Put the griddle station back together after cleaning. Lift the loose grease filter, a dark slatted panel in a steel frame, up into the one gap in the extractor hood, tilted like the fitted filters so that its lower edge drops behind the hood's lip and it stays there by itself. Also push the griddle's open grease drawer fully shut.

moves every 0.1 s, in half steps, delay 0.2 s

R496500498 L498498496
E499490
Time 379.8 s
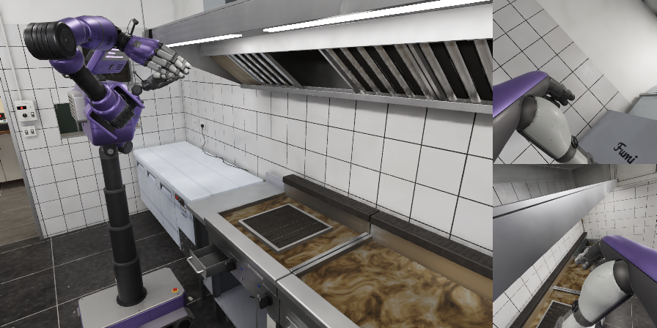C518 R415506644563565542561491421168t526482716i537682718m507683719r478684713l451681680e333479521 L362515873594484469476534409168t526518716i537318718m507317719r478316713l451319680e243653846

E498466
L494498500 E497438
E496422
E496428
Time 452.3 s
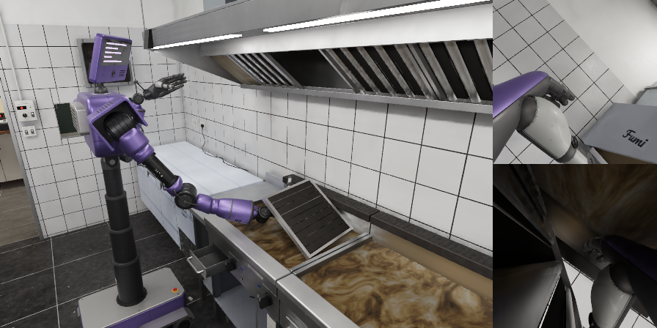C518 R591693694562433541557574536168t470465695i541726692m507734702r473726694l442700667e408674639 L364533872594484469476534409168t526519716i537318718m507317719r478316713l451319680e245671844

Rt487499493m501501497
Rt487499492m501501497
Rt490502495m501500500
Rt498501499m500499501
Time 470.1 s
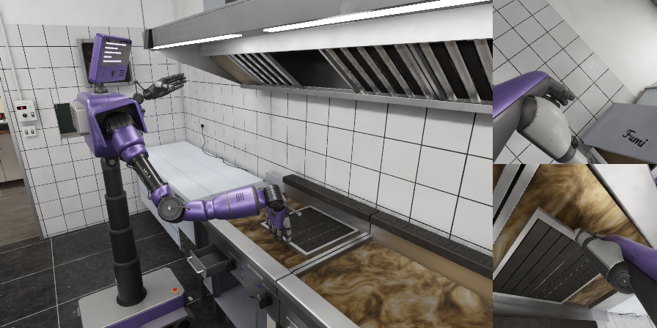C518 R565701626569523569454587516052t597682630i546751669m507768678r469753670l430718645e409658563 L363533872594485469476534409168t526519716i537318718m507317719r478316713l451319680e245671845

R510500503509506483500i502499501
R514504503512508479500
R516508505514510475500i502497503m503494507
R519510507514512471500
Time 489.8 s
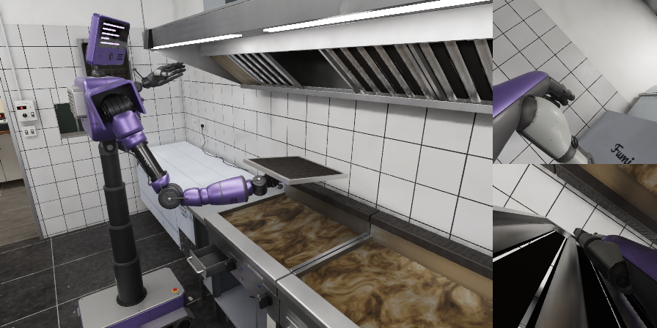C518 R583619658556422526564562546051t597682630i547751669m508768678r469753670l430715649e396660606 L364511872594484469476534409168t526519716i537318718m507317719r478316713l451319680e245649844

R478396498t501500500
R480404498
R480406498
R482406497
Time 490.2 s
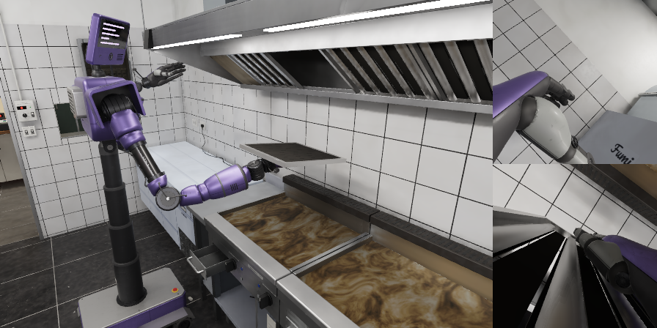C518 R578595658556421526565561546052t598682630i547751669m508768678r469753670l430715649e400650579 L364511872594484469476534409168t526519716i537318718m507317719r478316713l451319680e245649844

R480404500t501499500e571390404
R478396500496498502500e573380412
R476388502t500500501e577362410
R476382498e575354416
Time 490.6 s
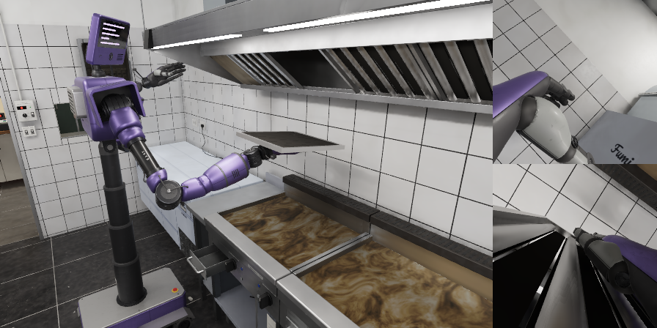C518 R574577657555421526565560546052t598682630i547751669m508768678r469753670l430715649e407634560 L364511872594484469476534409168t526519716i537318718m507317719r478316713l451319680e245649844

R476386498498496504500l500498502e571354430
R476388498t501500500e564360443
R476390496t499500500e555370455
R473394492t498501500e547374462
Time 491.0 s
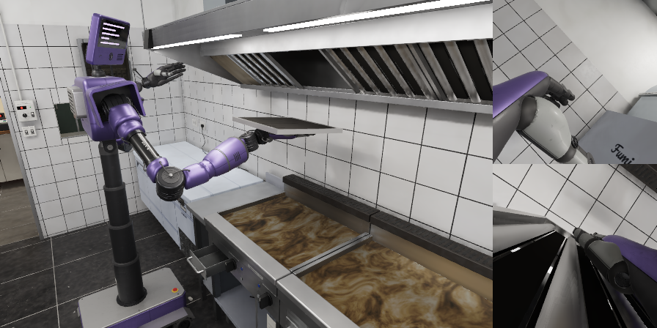C518 R570557657555420525566560546052t599681631i547751669m508768678r469753670l430715649e414616546 L364511872594484469476534409168t526519716i537318718m507317719r478316713l451319680e245649844

R471396488t494502500e540382469
R471400484e532390473
R470406480t494502500e526400480
R470412474498500504500t497501500e521406484
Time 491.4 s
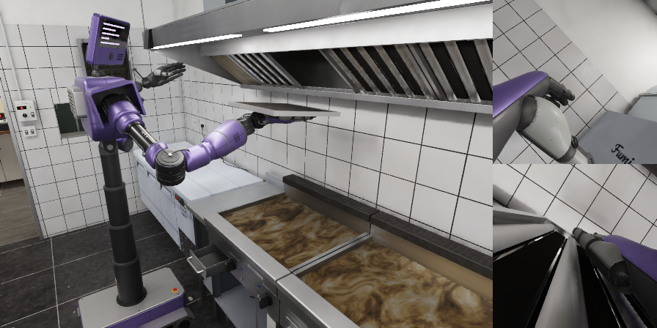C518 R564534655555420526565560546052t599681630i547751669m508768678r469753670l430715649e419589533 L364511872594484469476534409168t526519716i537318718m507317719r478316713l451319680e245649844

R474418472e517418489
R476420474498502504500t504499499l501498501
R482426475t502500499
R486434479e521458510
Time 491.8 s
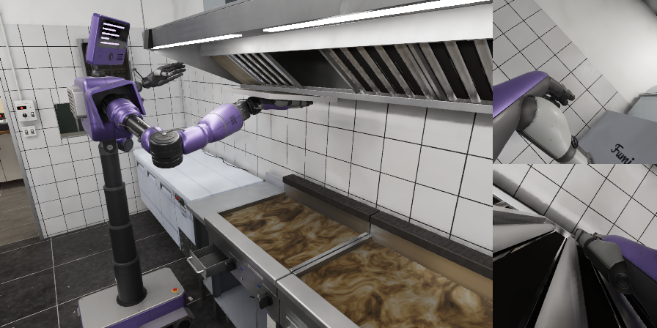C518 R560519653555420527565560547051t594683630i547751669m508768678r469753670l430715649e418574527 L364511872594484469476534409168t526519716i537318718m507317719r478316713l451319680e245649844

R490446481t501499500l500497503e521476514
R491456483
R493470485t502499501
R493480485t503499501l500498503
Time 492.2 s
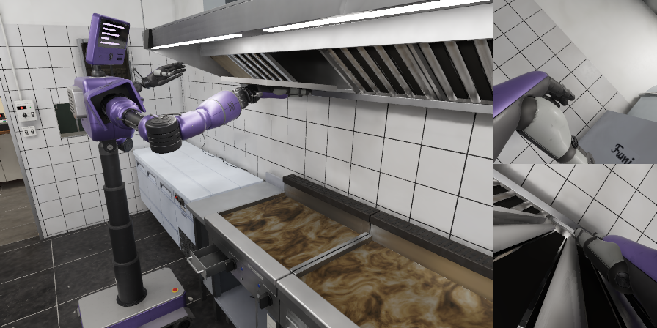C518 R558505652554420526566559546051t596683629i547751669m508768678r469753670l431714648e418560524 L364511872594485470476534409168t526519716i537318718m507317719r478316713l451319680e245649844

R493490485t499500501
Rt499500500l500498504
Rl500498503
Rl499500501
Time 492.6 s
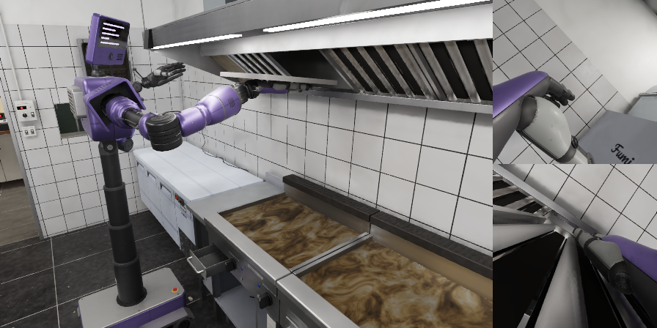C518 R558500652554420526566559546052t597682631i547751669m508768678r469753670l431713650e419558525 L364511872594485470476534409168t526519716i537318718m507317719r478316713l451319680e245649844

Rt500501500l499501499
R495498482t499501500
R497498484t499501500
R499498484l499500499
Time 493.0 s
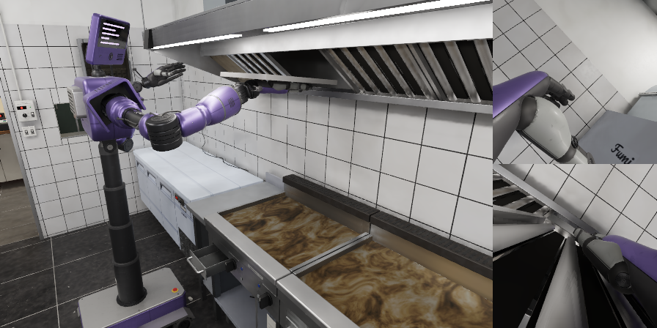C518 R558500652554420526566559547052t598681630i547751669m508768678r469753670l431715649e419559525 L364511872594485469476534409168t526519716i537318718m507317719r478316713l451319680e245649844

R501496488
R505494492498500506500l499499501
R512490497t502499500r500499501
R516490503l500498503
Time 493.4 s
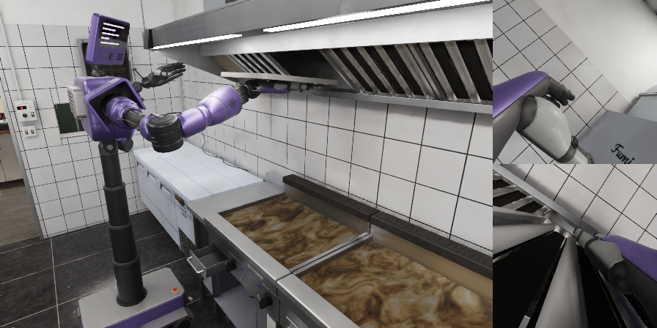C518 R559500652554420526566559546051t597682630i547751669m508768678r469754670l430716647e420561526 L364511872594485469476534409168t526519716i537318718m507317719r478316713l451319680e245649844

R519486509496500506500r500499502
R519486513t500500499r500499502l500498502
R519484513t499500500r500500501
R519484513
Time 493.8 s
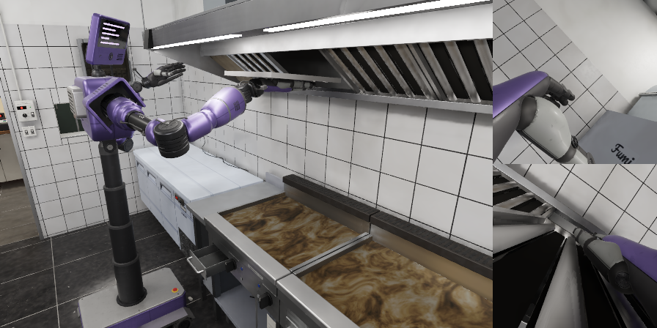C518 R563498655553419526566559547052t598681630i547751669m508768678r469753670l430716648e424567531 L364511872594485470476534409168t526519716i537318718m507317719r478316713l451319680e245649844

R519482513497498508500t499500500r500500499l500498502
R521484514t499501500
R521484514t498501500
R523482516t499500500
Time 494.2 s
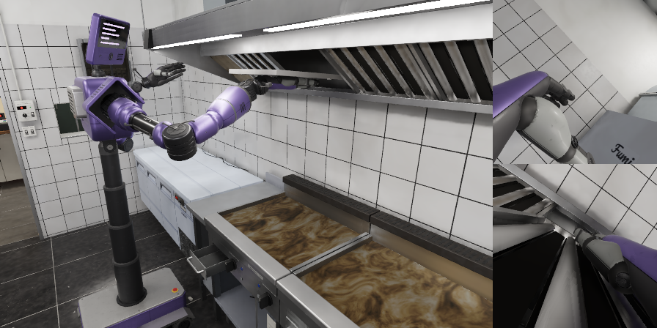C518 R569496658552419526567558547052t597682630i547751669m508768678r469753671l430715648e430571538 L364511872594485470476534409168t526519716i537318718m507317719r478316713l451319680e245649844

R524480518497500508500t500499500
R526480520t502499500
R530480524497498508500t499501500l500498502
R532476525t499501500
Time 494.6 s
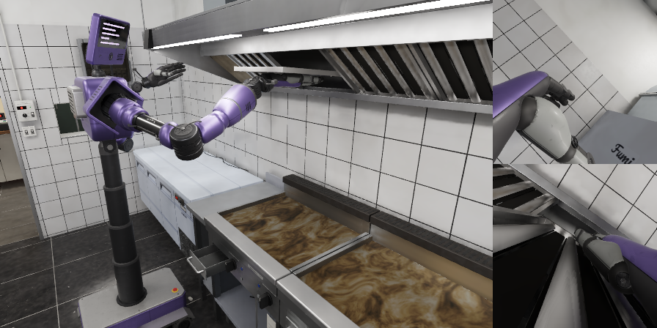C518 R576492663552419526567558547052t596682630i547751669m508768678r469753670l430715649e437574547 L364511872594485470476534409168t526519716i537318718m507317719r478316713l451319680e245649844

R534476525t499500500
R534476525497500508500t502499500l500498502
R532476527l500498503
R532474527t501500500
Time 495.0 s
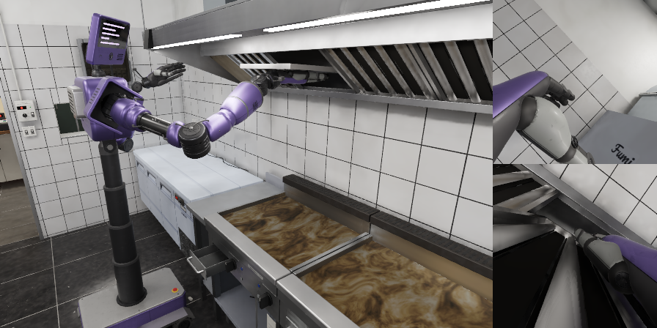C518 R585489668551418525567557547051t595683630i547751669m508768678r469753670l430715649e443574557 L364511872594485470476533409168t526519716i537318718m507317719r478316713l451319680e245649844

R532476527
R528476524t500500501l500499502
R522480522
R513484517l500499500
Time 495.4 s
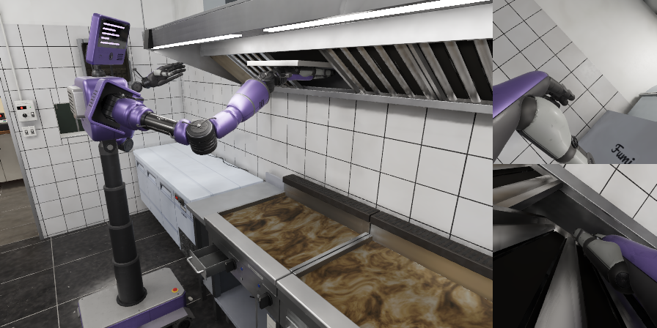C518 R594485674551418525568556547051t597682630i547751669m508768678r469753670l430714650e449572566 L364511872594485470476533409168t526519716i537318718m507317719r478316713l451319680e245649844

R505488512t502499500l501496505e523466538
R498490506t503499499l501497503e519470531
Rt502499499l500499501e518466527
Rt499501500l500499501
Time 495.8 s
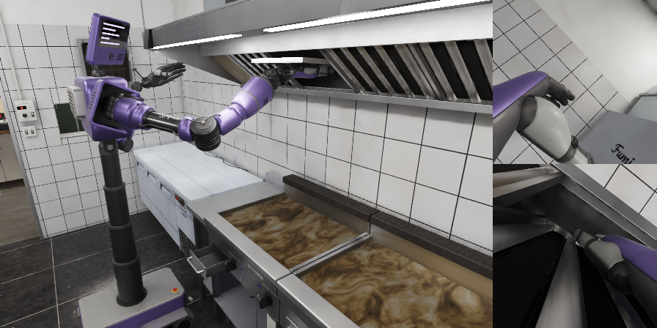C518 R598483676551418525568557547052t598681631i547751669m508768678r469753670l430715649e451571569 L364511872594485470476534409168t526519716i537318718m507317719r478316713l451319680e245649844

Rl499502496
Rl499503496
R496496502t497501500l499503495
Rl498503494
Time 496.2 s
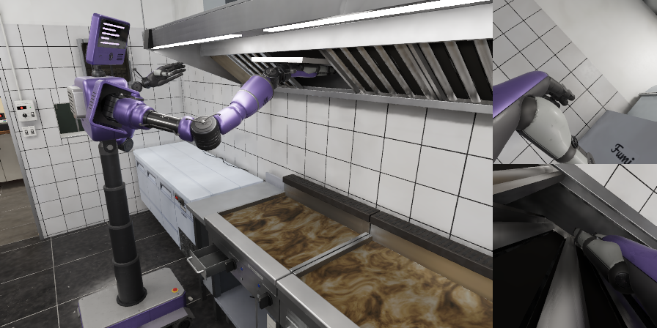C518 R598482677552419526567558547052t599681630i547751669m508768678r469753670l431712654e451570569 L364511872594485469476534409168t526519716i537318718m507317719r478316713l451319680e245649844

Rl498503494
Rl498504493
Rl498505491
R498494504l498506489
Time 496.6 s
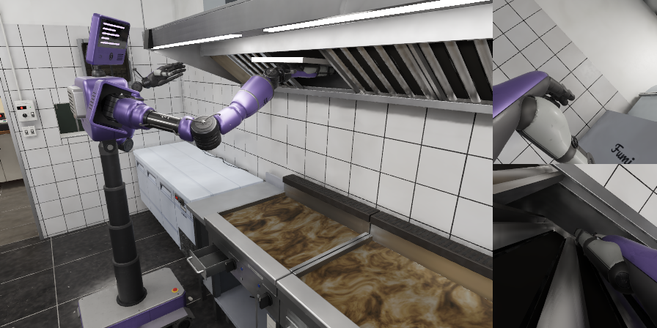C518 R598483677552419526567558547051t595682630i547751669m508768678r469753670l431712653e451570569 L364511872594485469476534409168t526519716i537318718m507317719r478316713l451319680e245649844

R503492508l498506489
R507490511496498506500t501500500r500499502l499504492
R509490515l501499503
R511488517496498506500l502494510
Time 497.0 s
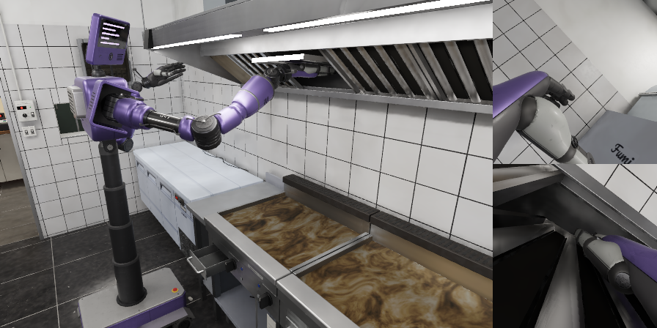C518 R599482678552419526567558547051t595682630i547751669m508768678r470755668l429720640e451569570 L364511872594485470476534409168t526519716i537318718m507317719r478316713l451319680e245649844

R514488519495498506500r499497504l502493511
R512488519l501496506
R510490519r499498503
R509490517t500499500
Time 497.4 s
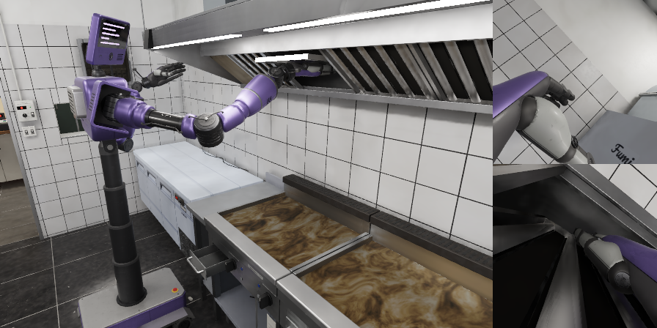C518 R603481681550418528567557547051t597682630i547751669m508768678r469754671l430716648e454568575 L364511872594485470476534409168t526519716i537318718m507317719r478316713l451319680e245649844

R511490515r500499501
R509488515r500498502
R509490515t499501500r500498501
R509490515t503499500r500500499
